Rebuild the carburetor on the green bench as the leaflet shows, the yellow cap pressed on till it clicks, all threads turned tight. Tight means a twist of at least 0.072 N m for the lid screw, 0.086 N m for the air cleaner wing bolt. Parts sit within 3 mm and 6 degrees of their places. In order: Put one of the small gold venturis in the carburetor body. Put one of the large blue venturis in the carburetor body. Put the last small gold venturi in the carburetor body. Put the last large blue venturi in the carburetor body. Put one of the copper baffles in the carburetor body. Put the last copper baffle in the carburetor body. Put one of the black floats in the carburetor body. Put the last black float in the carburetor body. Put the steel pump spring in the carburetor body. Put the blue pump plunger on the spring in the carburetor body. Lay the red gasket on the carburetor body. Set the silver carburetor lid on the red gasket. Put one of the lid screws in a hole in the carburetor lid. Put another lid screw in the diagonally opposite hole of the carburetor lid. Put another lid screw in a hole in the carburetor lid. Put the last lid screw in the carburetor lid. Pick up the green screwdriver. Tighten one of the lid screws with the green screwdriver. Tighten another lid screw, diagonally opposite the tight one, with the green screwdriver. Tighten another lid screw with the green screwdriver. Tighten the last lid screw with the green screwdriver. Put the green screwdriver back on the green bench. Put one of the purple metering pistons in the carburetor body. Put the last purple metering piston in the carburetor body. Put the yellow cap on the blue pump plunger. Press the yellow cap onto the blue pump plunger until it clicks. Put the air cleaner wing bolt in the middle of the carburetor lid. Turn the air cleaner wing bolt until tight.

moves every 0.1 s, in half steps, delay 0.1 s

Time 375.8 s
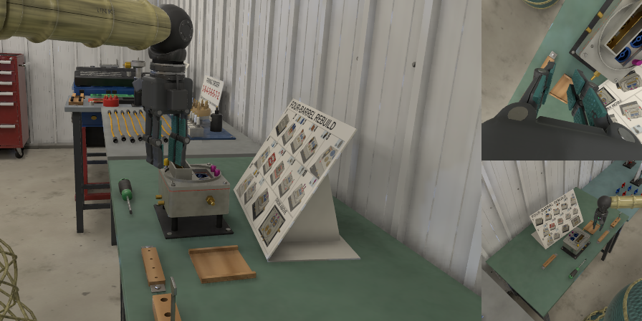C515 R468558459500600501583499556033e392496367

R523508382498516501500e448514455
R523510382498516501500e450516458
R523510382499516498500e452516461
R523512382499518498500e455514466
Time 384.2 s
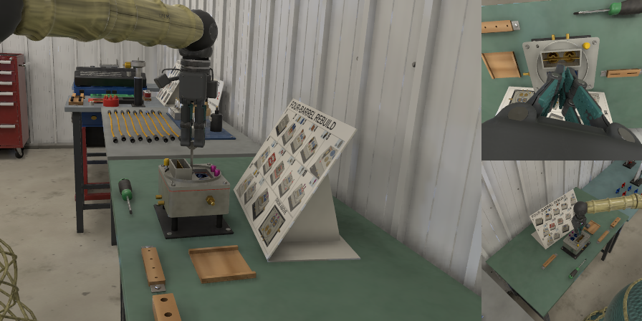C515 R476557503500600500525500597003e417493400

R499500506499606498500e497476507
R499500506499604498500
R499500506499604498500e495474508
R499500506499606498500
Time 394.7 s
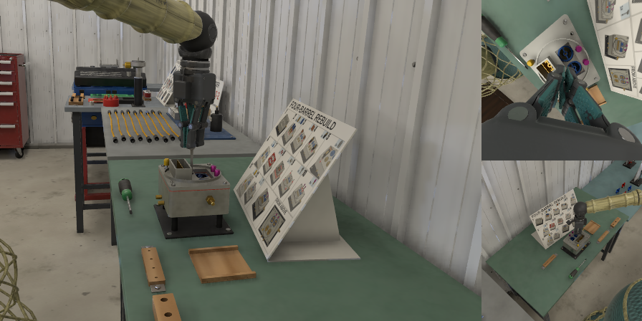C515 R476557504500600500571500430003e414477404

R498500501499606498500e492464517
R497500502497606499500
R497500502500606500500e489460521
R497500502500606500500e490464518
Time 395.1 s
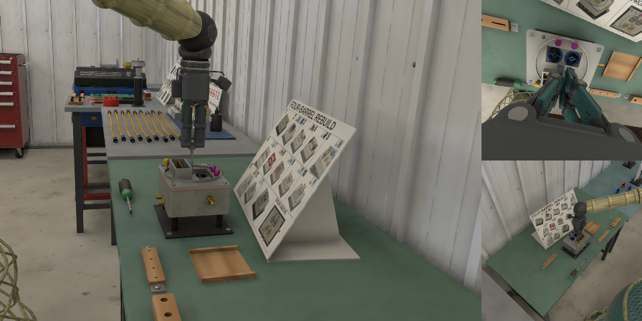C515 R476557504500600500500500400003e411469408

R497500502500606500500e490462522
R498502504497604499500e489458528
R498502504497604499500
R498502504499606498500e485454533
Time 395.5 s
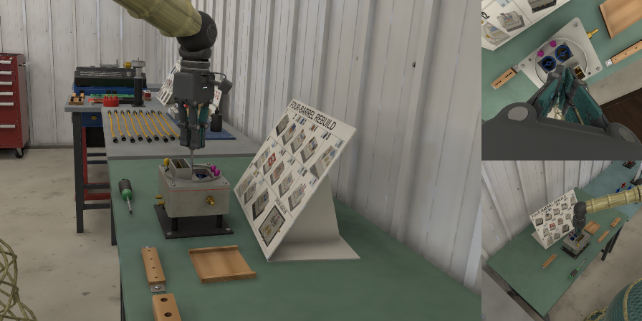C515 R476557504500600500429500429003e409460414

R498502504499606498500
R498502504500606500500e485454540
R498502504497606499500e484454543
R499502503497600499500
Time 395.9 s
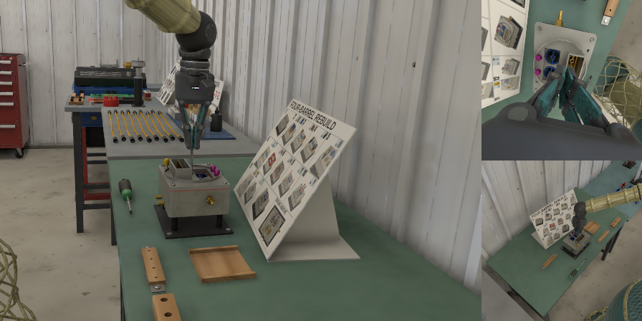C515 R476557504500600501400500501003e405450421

R499502503498566501500
R500502504498526501500
hold
hold
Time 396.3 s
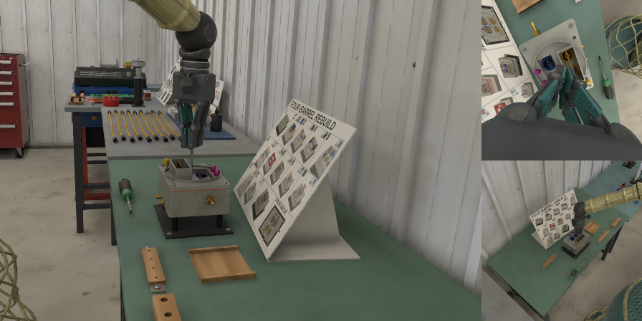C515 R476557504500600500408500540003e403446426

R499502503500500500530
hold
R499502503500498500500
hold
hold
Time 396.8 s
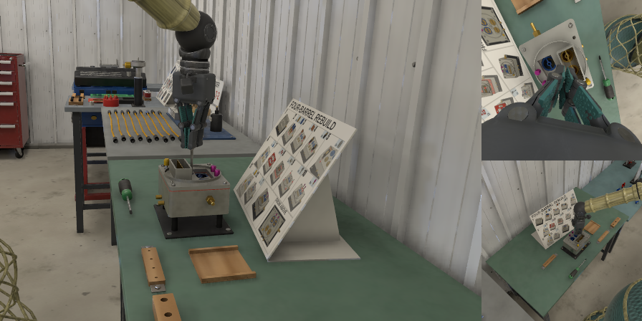C515 R476557504500600500408500540003e403446426

hold
hold
hold
R500498500500480500500e505514485
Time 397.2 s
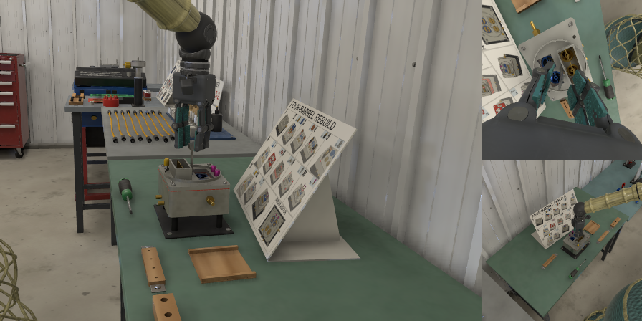C515 R476558504500600500408500539036e403446426

R500498500500440500500
R502500499500408500500e517544459
R500500500501396502500
R500500500501396502500e520550460
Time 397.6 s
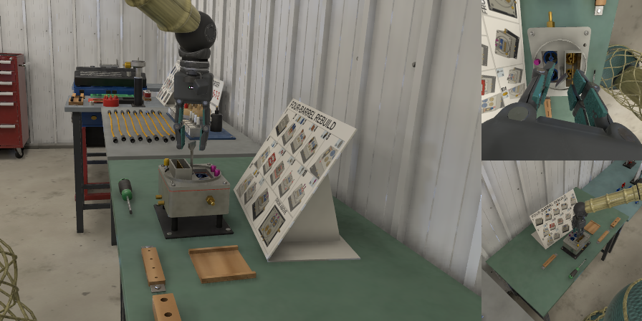C515 R476558504500600500402500481036e407454418

R499500503500396500500e517548463
R499502503500396500500
R501500502501396502500e514544473
R499498503501396502500e514548470
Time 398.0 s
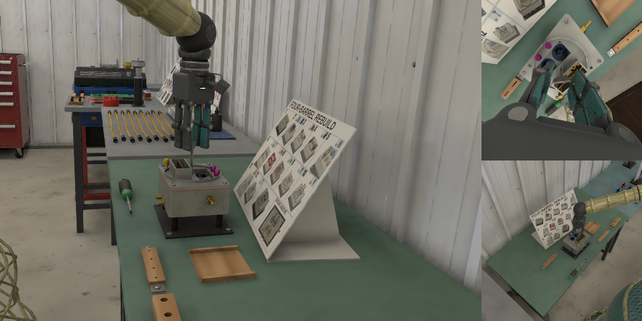C515 R476557504500600500444500417036e410464412

R500500500501396502500
R500500500500396500500e511538479
R498500501500396500500e511540479
R500502500501396502500e512542481
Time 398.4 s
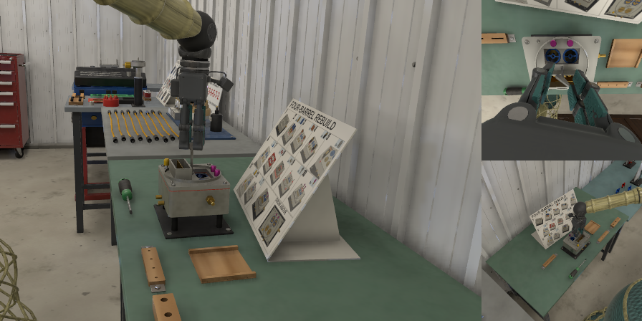C515 R476557504500600500519500402036e413473407

R500500500501396502500
R501500502500396500500e508534486
R499500503500396500500
R500500500500416500464e507530489
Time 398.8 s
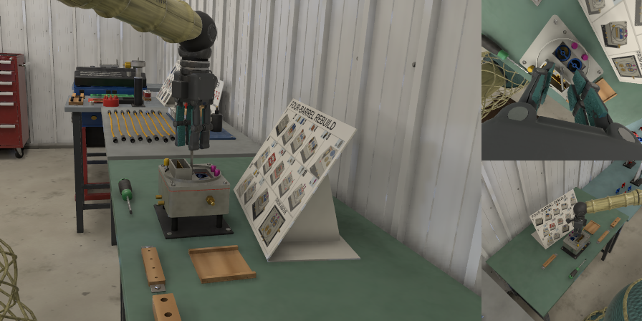C515 R476558504500600500583500444036e415480404

R500500500500456500500
hold
hold
hold
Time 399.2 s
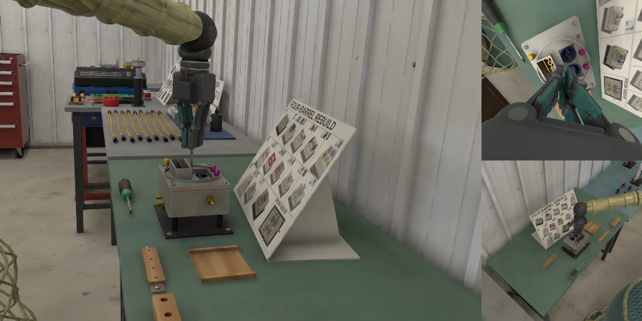C515 R476558504500600500592500461003e415482403

hold
R498498501500520500500
R498498501500562500500e494480506
R498498501500594500500
R498500501500604500500e491466513
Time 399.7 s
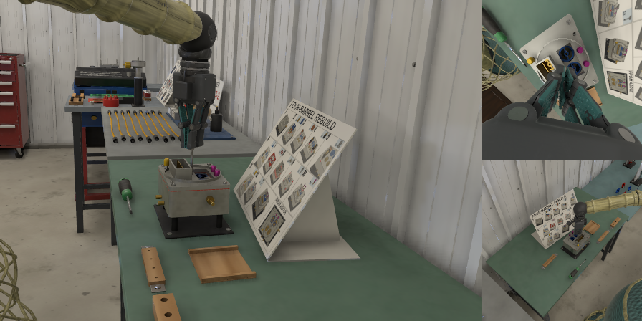C515 R476558504500600500576500436003e414478404

R498500501500604500500e491468513
R497500502499604498500e491466515
R497500502499604498500
R497500502500604500500e489460521
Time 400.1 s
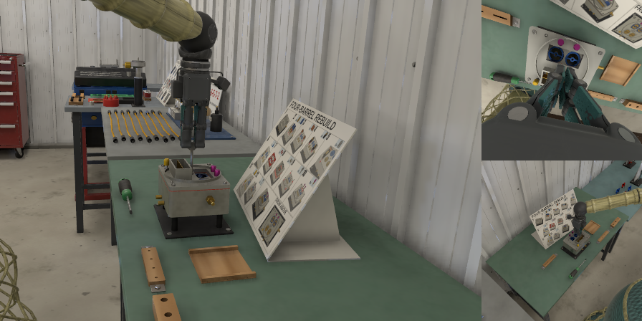C515 R476558504500600500509500400003e412470408

R497500502500606500500e489462521
R498500504499604498500e489460524
R498500504497604499500
R498500504498604501500e487454532
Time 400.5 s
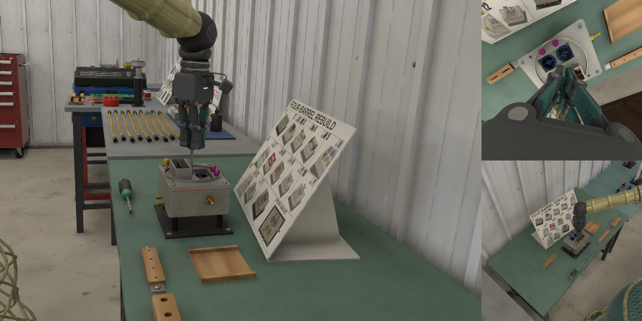C515 R476558504500600500436500423003e409462413

R498500504499604498500e486458530
R498500504499604498500
R499500503499604498500e483452541
R499500503497604499500e484454543
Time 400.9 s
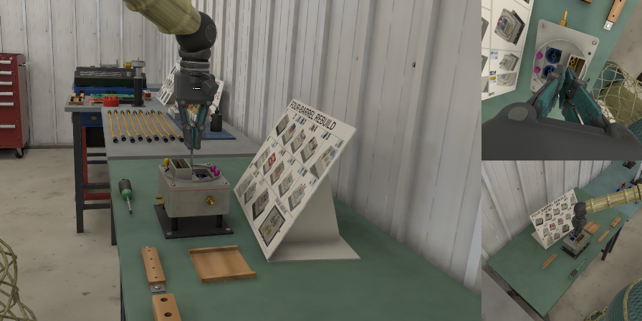C515 R476558504500600501400500491003e406452419

R499500503498586501500
R499500503498544501500
hold
hold
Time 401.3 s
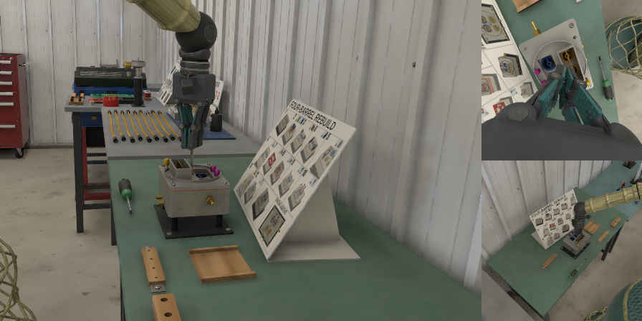C515 R476558504500600500408500539003e404447425

R499500503500500500530
hold
hold
hold
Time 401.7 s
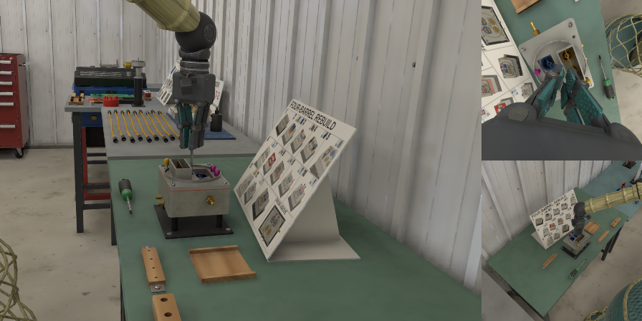C515 R476558504500600500408500540031e404447425

R501500497500494500500
R499500498500460500500e510522478
R500500500500420500500e516540462
R500500500501400502500e518548458
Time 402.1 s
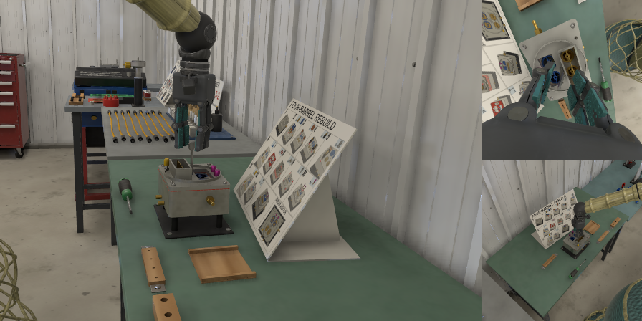C515 R476558504500600500402500520036e406451421

R501500502501396502500e518548461
R499500503500396500500e517546466
R499500503500396500500
R499500503501396502500e515546472
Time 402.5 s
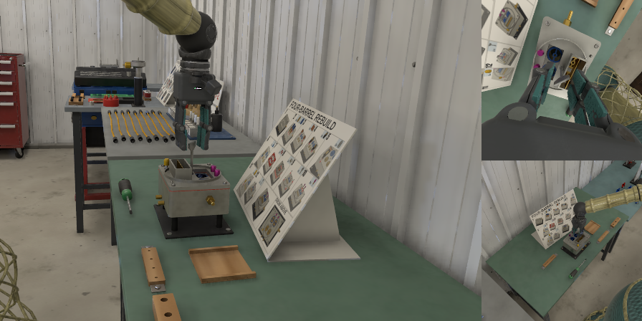C515 R476558504500600500417500445036e409460413

R499500503501396502500
R500502500500396500500e512544474
R500500500500396500500
R500500500501396502500e511540479
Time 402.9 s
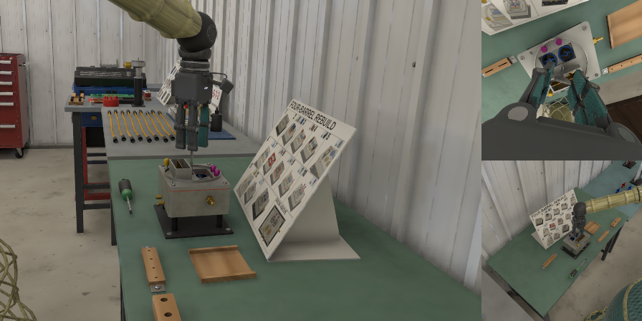C515 R476558504500600500480500402036e412470408

R500498500501396502500e511542479
R500500500500396500500e510540482
R498500501500396500500
R499500503500396500500e509534487
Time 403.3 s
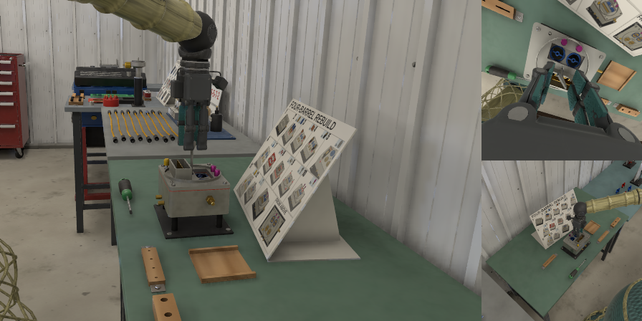C515 R476558504500600500555500417036e414478404

R499498503501400502464
R502502499501434502500e506524491
R500500500500476500500
hold
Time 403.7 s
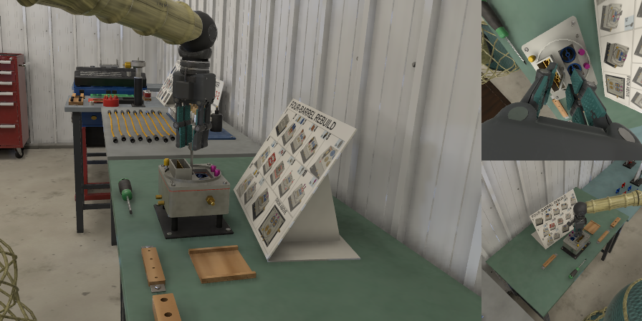C515 R476558504500600500592500461005e415483403

R498500501
hold
R498500501500506500500
R498500501500540500500e498490504
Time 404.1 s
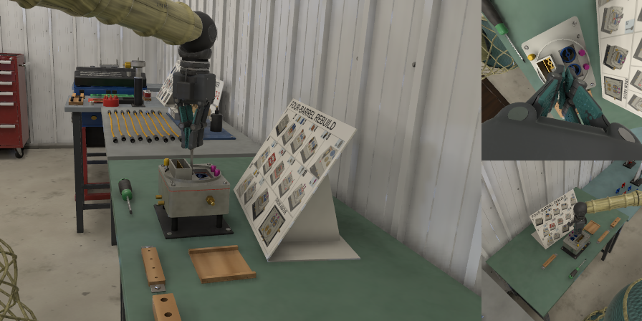C515 R476558504500600500591500460003e415482403

R498500501500580500500
R498500501500600500500e491466513
R498500501500604500500e493472511
R497500502500604500500
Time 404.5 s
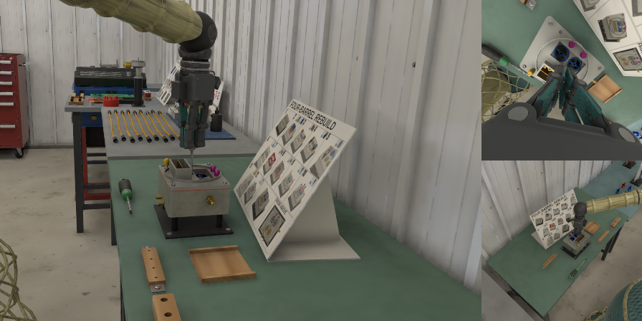C515 R476558504500600500547500411003e413477405

R497500502498604501500e490462518
R497500502497604499500e491464520
R497500502498606501500
R497500502500606500500e489458524
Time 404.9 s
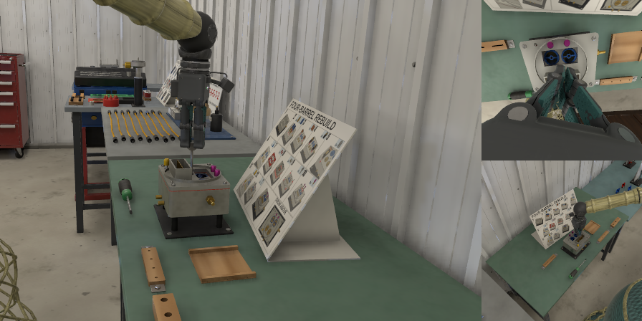C515 R476558504500600500471500404003e411468409

R498500504499606498500e489460524
R498500504499604498500
R498502504499604498500e487456532
R498502504497606499500
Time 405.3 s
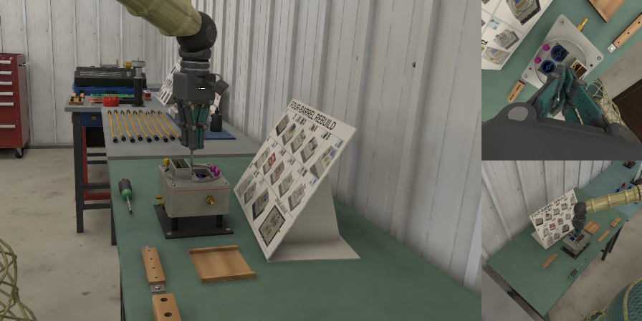C515 R476558504500600500412500453003e408459414

R498502504498606501500e487454539
R498502504500606500500e485456540
R499502503499600498500e484456543
R499502503497566499500
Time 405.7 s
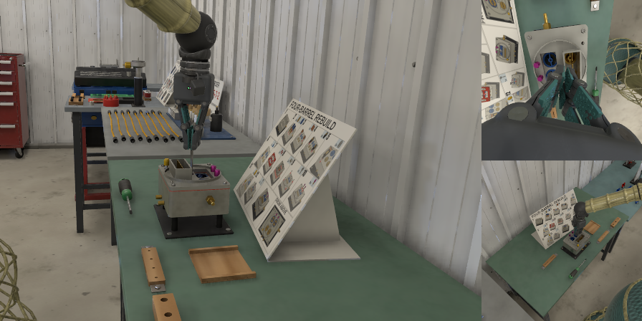C515 R476558504500600501404500528003e405449422

hold
hold
hold
R500502504500502500530
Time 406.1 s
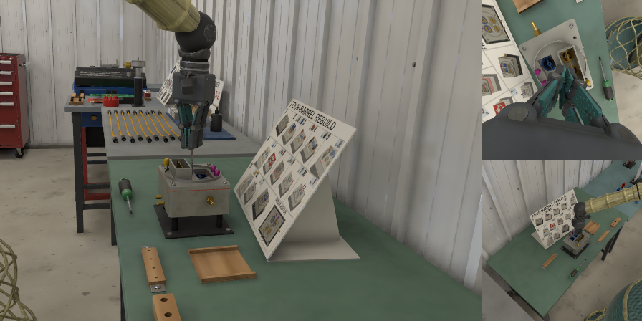C515 R476558504500600500407500538003e404448424

hold
R501502502
hold
R499498498
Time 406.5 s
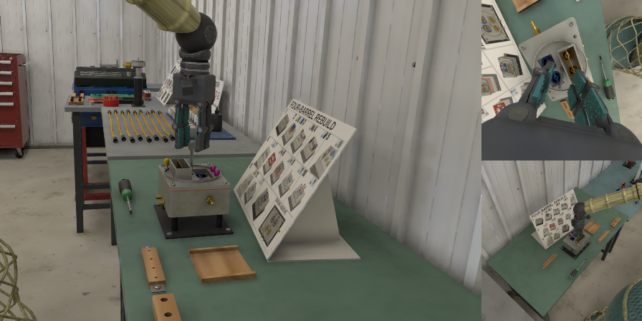C515 R476558504500600500408500539036e404448424

hold
R498500501500480500500
R498500501500438500500e513530471
R500500500501408502500e518548458
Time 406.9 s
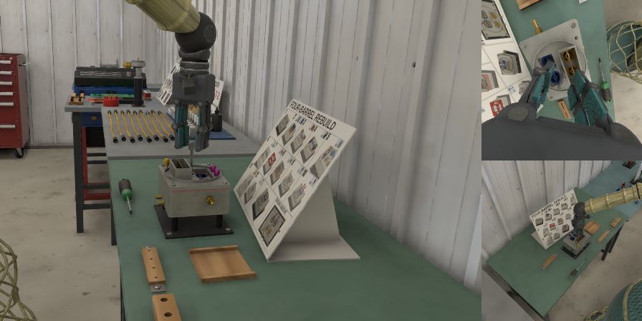C515 R476558504500600500402500519036e405450421

R502500499501398502500e520550460
R501500502500396500500e518548465
R498500504500394500500
R498500501501396502500e515546472
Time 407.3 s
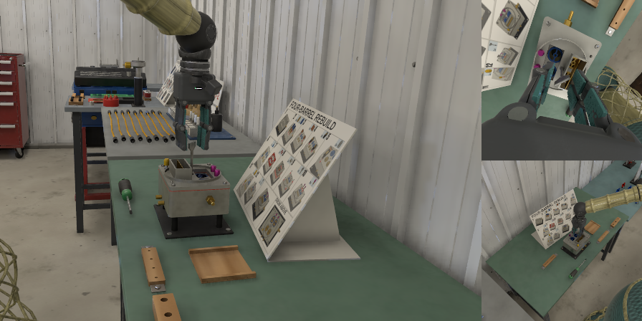C515 R476558504500600500417500444036e409460414

R500500500501396502500e515548472
R500502500500396500500e513544475
R498500501500396500500e511538479
R499498503500396500500e512538481
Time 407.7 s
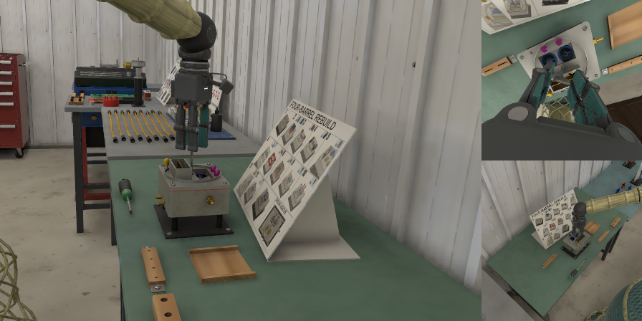C515 R476558504500600500481500402036e412470408

R500500500501396502500
R502502499501396502500e509536485
R500500500500396500500e509540485
R499500503500396500500
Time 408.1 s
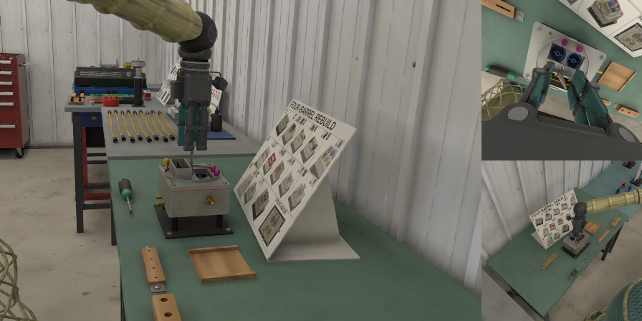C515 R476558504500600500556500417036e414478404

R499498503500396500500e509534487
R500500500500416500464
R500500500500456500500
R500500500
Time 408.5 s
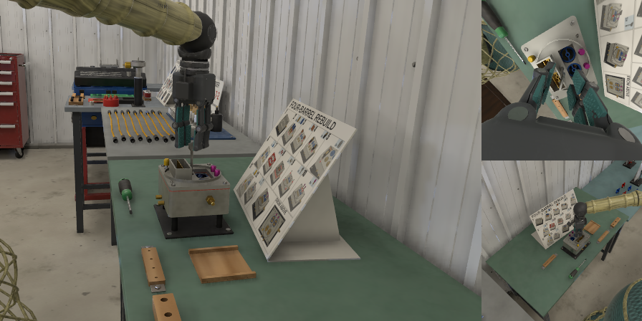C515 R476558504500600500592500461015e415483403

hold
hold
hold
R498500501500518500500
R498500501500552500500e498488504
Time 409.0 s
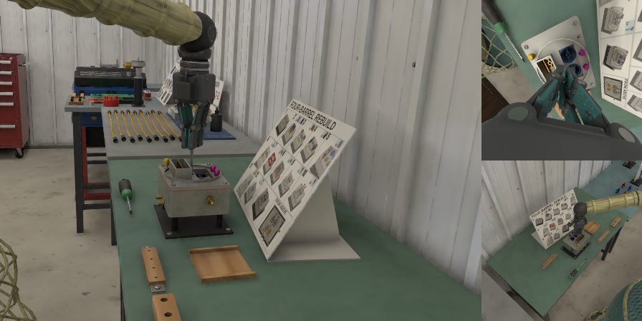C515 R476558504500600500592500460003e415482403

R498500501500578500500
R498500501500586500500e494476509
R498500501500588500500
R498500501500590500500e493472511
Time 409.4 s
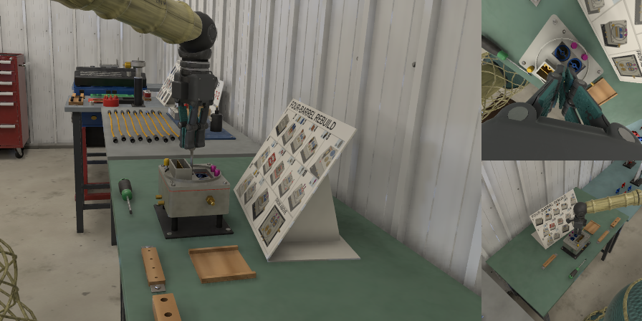C515 R476558504500600500558500418003e414477405

R497500502500576500500
R497500502500542500500
hold
hold
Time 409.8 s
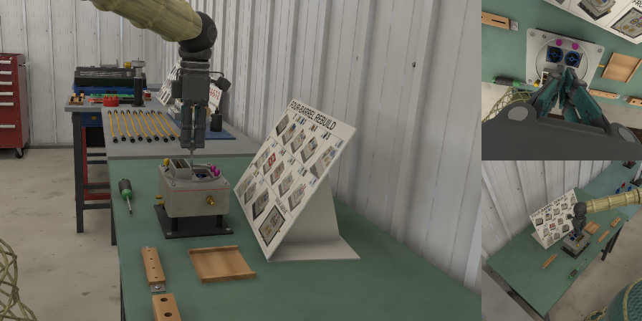C515 R476558504500600500521500402004e413474406

R497500502500504500530
hold
hold
hold
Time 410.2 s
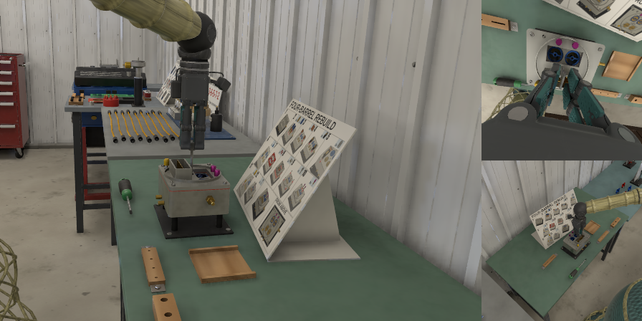C515 R476558504500600500519500402036e413473406

hold
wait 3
R502500499
hold
hold
